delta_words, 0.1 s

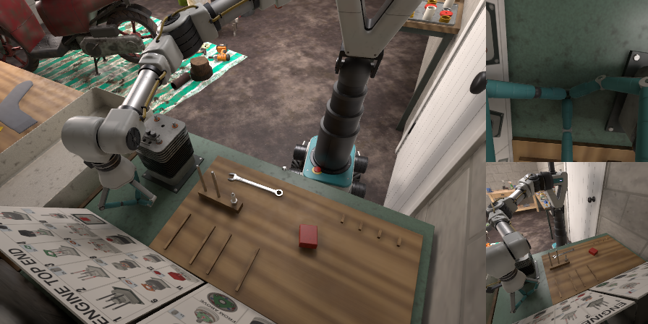R -345 664 387, 0 100 0, 79 0 62, 7, tips 0 -8 166, 9 5 167, -9 5 167. Base. Camera 662, -6 78 62, 100 7 0

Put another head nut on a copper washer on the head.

R up 6 close 7t500502499i496498498m504498498 B500500500
